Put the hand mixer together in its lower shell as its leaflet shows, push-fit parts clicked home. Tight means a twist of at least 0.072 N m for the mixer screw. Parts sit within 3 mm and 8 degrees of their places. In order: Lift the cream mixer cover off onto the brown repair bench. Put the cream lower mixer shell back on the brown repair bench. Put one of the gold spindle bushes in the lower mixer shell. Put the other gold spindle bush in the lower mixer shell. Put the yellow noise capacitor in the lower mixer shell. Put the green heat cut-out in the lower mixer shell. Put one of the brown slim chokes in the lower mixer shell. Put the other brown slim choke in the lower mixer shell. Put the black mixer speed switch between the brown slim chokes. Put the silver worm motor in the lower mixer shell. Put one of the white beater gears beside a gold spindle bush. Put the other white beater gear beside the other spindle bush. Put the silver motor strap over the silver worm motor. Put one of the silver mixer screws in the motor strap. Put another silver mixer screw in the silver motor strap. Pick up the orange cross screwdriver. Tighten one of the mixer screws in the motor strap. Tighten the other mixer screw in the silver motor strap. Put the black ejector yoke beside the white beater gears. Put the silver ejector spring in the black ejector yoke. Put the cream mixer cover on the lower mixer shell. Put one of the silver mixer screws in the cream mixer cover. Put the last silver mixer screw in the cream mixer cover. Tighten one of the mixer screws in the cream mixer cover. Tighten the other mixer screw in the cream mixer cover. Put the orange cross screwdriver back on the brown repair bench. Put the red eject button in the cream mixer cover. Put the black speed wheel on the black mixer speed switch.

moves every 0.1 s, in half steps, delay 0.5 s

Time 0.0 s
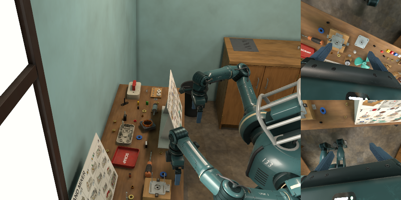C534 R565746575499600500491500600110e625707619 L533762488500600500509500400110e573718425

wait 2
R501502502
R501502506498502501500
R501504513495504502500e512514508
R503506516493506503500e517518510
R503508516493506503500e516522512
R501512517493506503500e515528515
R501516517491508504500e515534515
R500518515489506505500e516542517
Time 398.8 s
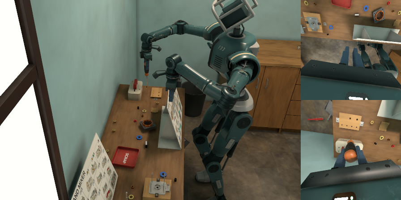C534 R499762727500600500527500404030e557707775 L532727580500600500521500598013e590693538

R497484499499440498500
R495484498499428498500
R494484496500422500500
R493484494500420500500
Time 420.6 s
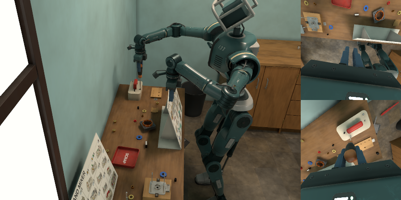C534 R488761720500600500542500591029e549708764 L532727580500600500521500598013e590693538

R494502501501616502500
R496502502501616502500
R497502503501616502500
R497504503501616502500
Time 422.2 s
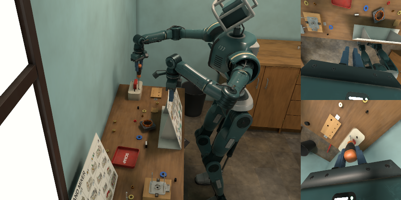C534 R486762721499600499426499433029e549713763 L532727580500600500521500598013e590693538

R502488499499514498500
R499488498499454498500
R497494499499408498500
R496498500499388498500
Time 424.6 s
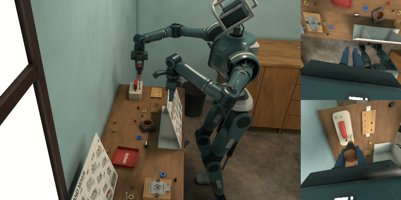C534 R488760720500600500599500511029e548708763 L532727580500600500521500598013e590693538

R501498502500478500500
hold
R500500500500500500500
hold
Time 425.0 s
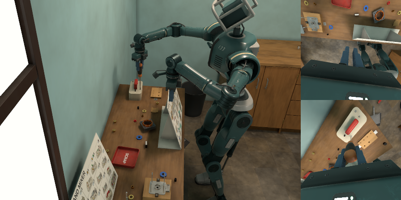C534 R488760720500600500555500584029e549707764 L532727580500600500521500598013e590693538

R504508500
R507514501500508500500
R504514500500548500500
R502514499500592500500
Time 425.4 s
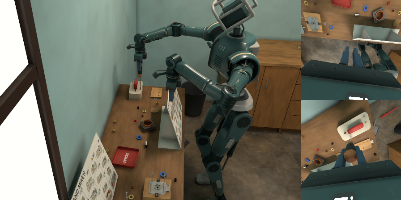C534 R488760721500600500528500596029e549707765 L532727580500600500521500598013e590693538

R501514497499612498500
R501514497499616498500
R498514496500618500500
R498514496498618501500
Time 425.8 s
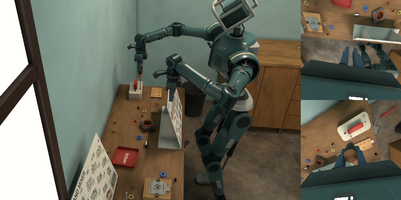C534 R489760720499600500535501594029e549707765 L533727580500600500521500598013e590693538

R497514499498618501500
R497514499498618501500
R497514499496616502500e500504500
R498514501497616503500
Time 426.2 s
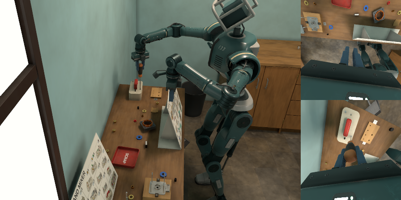C534 R489760720499600501593501537029e549708764 L533727580500600500521500598013e590693538

R498514501497618503500
R496514502498618501500
R496514502498618501500
R499514503499616503500
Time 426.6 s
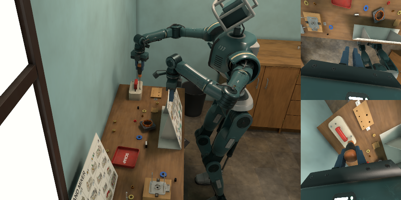C534 R488760720500600501587501451029e549710763 L533727580500600500521500598013e590693538

R501514502498616505500
R501514502498618505500
R499514503499618503500
R499514503499616503500
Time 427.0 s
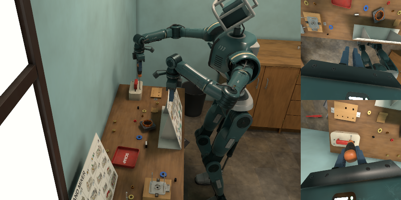C534 R487760721501600501517501401029e548710763 L533727580500600500521500598013e590693538

R501514502500616504500
R503514501500618504500
R501514502500618504500
R500512500501608502500
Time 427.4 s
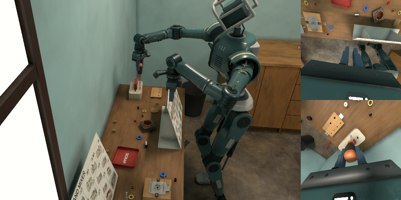C534 R488760721500600501434501425029e549712763 L533727580500600500521500598013e590693538

R500506500501568502500
R500498500501516502500
R499498503500456500500
R496498502500408500500
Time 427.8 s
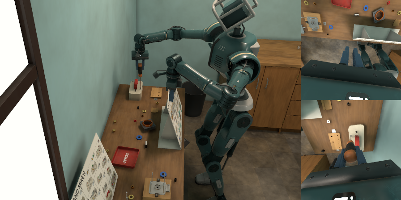C534 R489760722500600500400500504029e550714763 L533727580500600500521500598013e590693538

R496498500499388498500
R496498500499386498500
R497500497499384498500
R497500497500386500500
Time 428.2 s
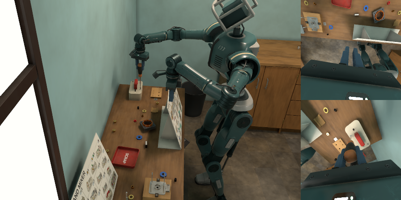C534 R489760722500600500407500536029e550715763 L532727580500600500521500598013e590693538

R498500496500386500500
R499500498499384498500
R499498498499384498500
R500498496499384498500
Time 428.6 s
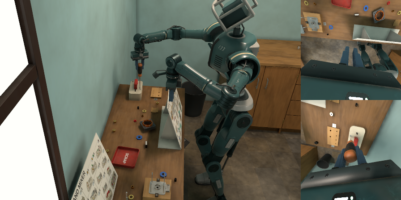C534 R488760722500600500411500455029e549713763 L532727580500600500521500598013e590693538

R502500495499384498500
R503500497499384498500
R502500499499384498500
R502500499499386498500
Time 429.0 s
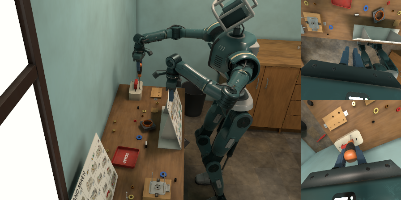C534 R487760721500600500479500402029e549711763 L532727580500600500521500598013e590693538

R504500498499386498500
R504500498499384498500
R504498500499384498500
R503498503499384498500
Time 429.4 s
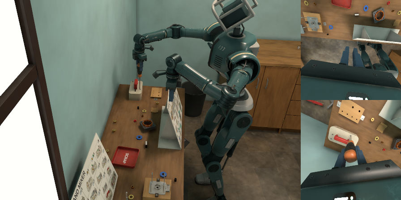C534 R488760720500600500563500422029e549710763 L532727580500600500521500598013e590693538

R503500503500384500500
R503500503500384500500
R502500504499384498500
R501500502499394498500
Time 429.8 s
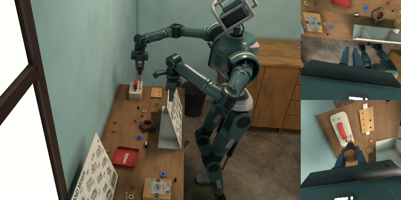C534 R488760720500600500600500499029e549709764 L532727580500600500521500598013e590693538

R501500502501434497500
hold
R500500500500496500500
hold
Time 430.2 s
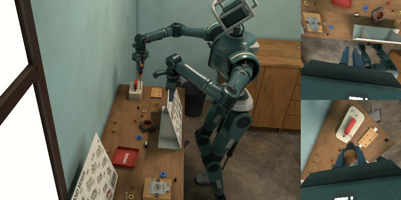C534 R489760720499600500563500577029e550708765 L532727580500600500521500598013e590693538

hold
hold
R502510499
R502520499500508500500
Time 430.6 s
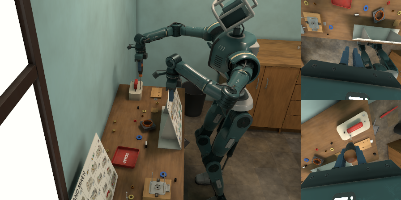C534 R489760721500600500528500596029e549707765 L532727580500600500521500598013e590693538

R502522499500540500500
R499518498500574500500
R499514498500582500500
R499512498500572500500
R499512498500566500500
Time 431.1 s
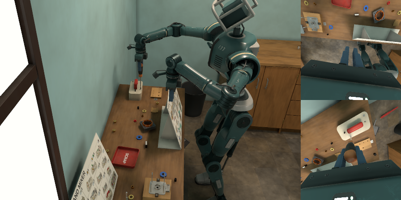C534 R489760721500600500527500596029e550707765 L532727580500600500521500598013e590693538

R499510498498566501500
R500508500498564501500
R500508500498564501500
R497508499500564500500
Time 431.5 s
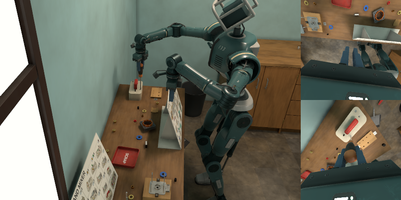C534 R489760720500600500566500575029e549708765 L533727580500600500521500598013e590693538

R497508499500564500500
R497508499501564502500
R498508501499566503500
R498508501499566503500
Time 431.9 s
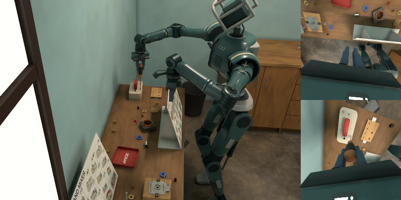C534 R489760720500600500594500535029e549709764 L533727580500600500521500598013e590693538

R498508501500564500500
R498508501500564500500
R498508501501564502500
R498508501501564502500
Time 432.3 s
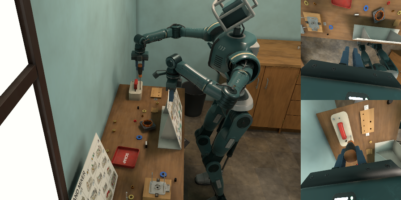C534 R488760720500600500599500487029e549710763 L533727580500600500521500598013e590693538

R498508501500566500500
R499508503500566500500
R499508503501564502500
R499508503501564502500
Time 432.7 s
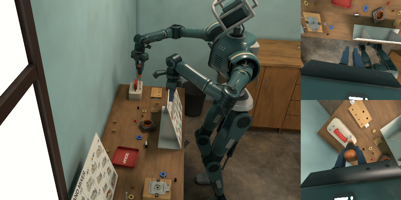C534 R488760720500600500581500441029e549710763 L532727580500600500521500598013e590693538

R499508503501564502500
R499508503501564502500
R499508503500564500500
R499510503500564500500
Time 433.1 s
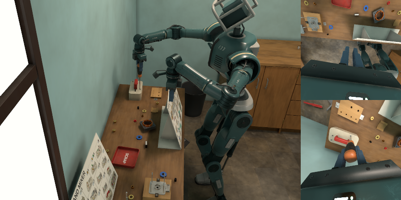C534 R488760720500600500544500410029e549711763 L532727580500600500521500598013e590693538

R501508502501564502500
R501508502501564502500
R502508504500566500500
R502508504500566500500
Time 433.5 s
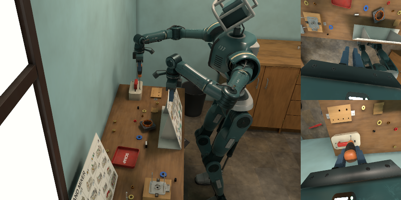C534 R488760721500600500497500400029e549712763 L533727580500600500521500598013e590693538

R501508502500564500500
R501508502500564500500
R503510501500564500500
R503508501501564502500
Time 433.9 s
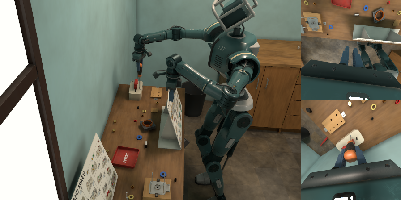C534 R488760721500600500451500413029e549713763 L533727580500600500521500598013e590693538

R503508501500564500500
R503508501500566500500
R503510501500566500500
R503508501500564500500
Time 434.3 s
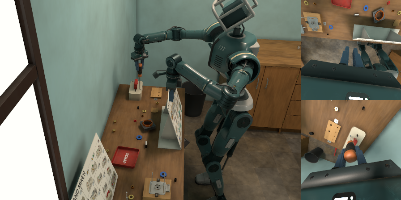C534 R488761721500600500415500447029e550714763 L533727580500600500521500598013e590693538

R503508501500562500500
R502508499500544500500
R502508499500520500500
hold
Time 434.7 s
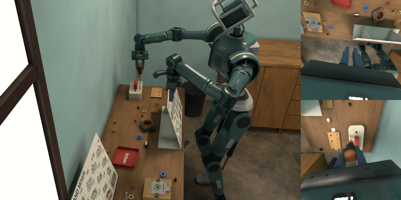C534 R488761722500600500400500493029e550716763 L532727580500600500521500598013e590693538

hold
R500500500
R500494500499492498500
R498492501499450498500
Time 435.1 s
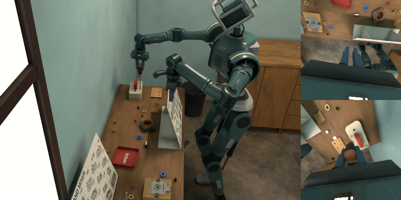C534 R489761722500600500406500534029e550717763 L532727580500600500521500598013e590693538

R497496499499406498500
R497498499500388500500
R496500500500386500500
R497500499499384498500
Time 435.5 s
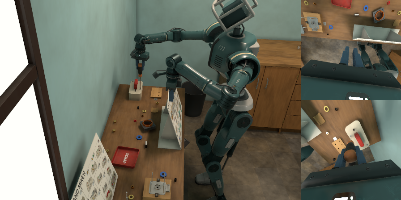C534 R489760722500600500407500536029e550717763 L532727580500600500521500598013e590693538

R498498496499384498500
R498498496500384500500
R498500496500384500500
R498500496499382498500
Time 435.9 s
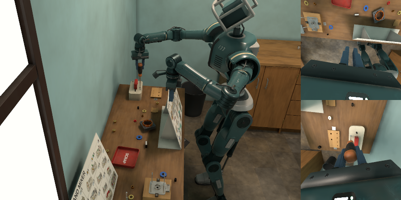C534 R488760722500600500405500467029e550715763 L532727580500600500521500598013e590693538

R500500496499382498500
R503500497499384498500
R502498499499384498500
R502498499499384498500
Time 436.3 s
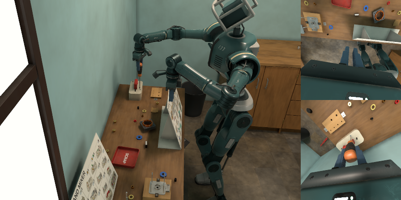C534 R488760721500600500466500406029e549713763 L532727580500600500521500598013e590693538

R504500498499384498500
R504500498500384500500
R504500500500384500500
R504500500499384498500
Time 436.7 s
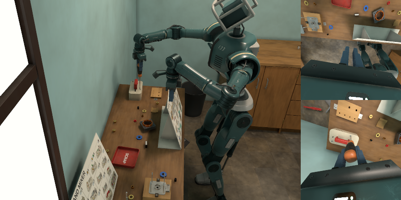C534 R488760720500600500552500415029e549711763 L532727580500600500521500598013e590693538

R503498501499384498500
R503500503501384497500
R503500503501382497500
R502500504499382498500
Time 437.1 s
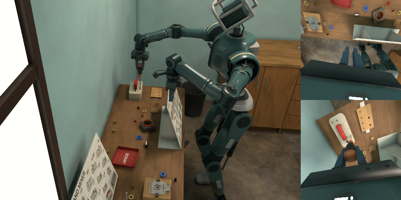C534 R489760720500600500599500487029e549710764 L532727580500600500521500598013e590693538

R500500504499392498500
R501500502499434498500
R500498500500478500500
hold
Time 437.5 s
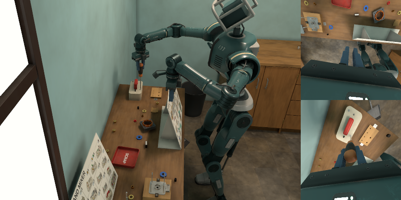C534 R489760720500600500572500569029e549709765 L532727580500600500521500598013e590693538

hold
R500502500
R502512499
R502520499500504500500
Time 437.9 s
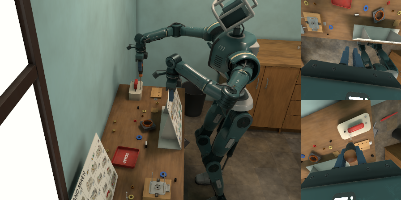C534 R490760721500600500517500599029e550708765 L532727580500600500521500598013e590693538

R500518500500526500500
R500518500500552500500
R499514498500562500500
R499512498500564500500
R500510500500564500500
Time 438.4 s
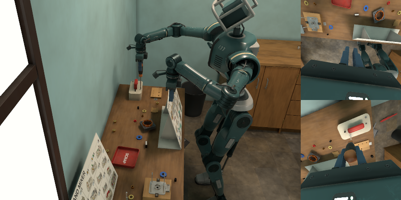C534 R490761721500600500517500599029e550708765 L532727580500600500521500598013e590693538

R500510500500564500500
R500510500500566500500
R499508498501566502500
R499508498501564502500
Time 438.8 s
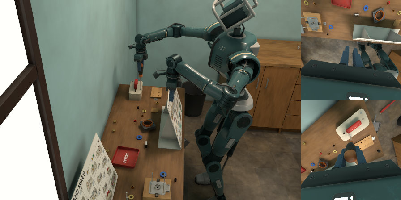C534 R490761720500600500547500588029e550709765 L533727580500600500521500598013e590693538

R498508501500564500500
R498510501498564501500
R498510501500564500500
R498508501501566502500
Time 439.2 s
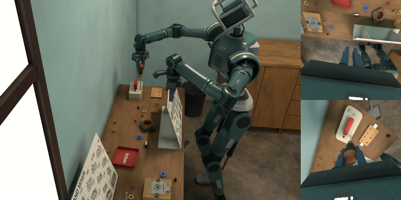C534 R489761720500600500583500556029e549710764 L533727580500600500521500598013e590693538

R498508501501566502500
R498508501500564500500
R496508502501564502500
R496510502501564502500
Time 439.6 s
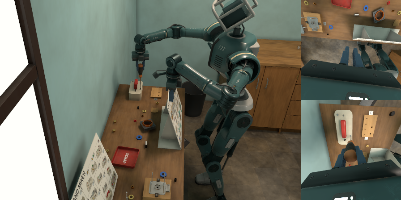C534 R489761720500600500599500511029e549710764 L533727580500600500521500598013e590693538

R496510502501564502500
R496508502501564502500
R497508503502564504500
R497508503502564504500
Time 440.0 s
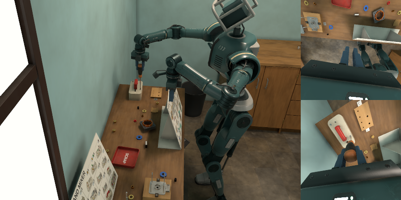C534 R489761720500600500593500463029e549711763 L533727580500600500521500598013e590693538

R497508503502566504500
R497508503502566504500
R497510503502564504500
R497508503502564504500
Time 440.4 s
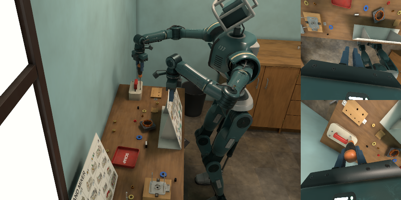C534 R488761720501600500565499424029e549712763 L533727580500600500521500598013e590693538

R495508504502564504500
R498508505502564504500
R498508505502566504500
R499506503499564503500
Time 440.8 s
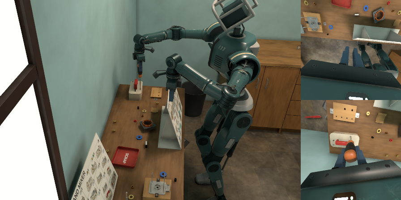C534 R488761720501600500521500402029e549713763 L533727580500600500521500598013e590693538

R499508503501564502500
R499508503501564502500
R499508503501564502500
R501508502501564502500
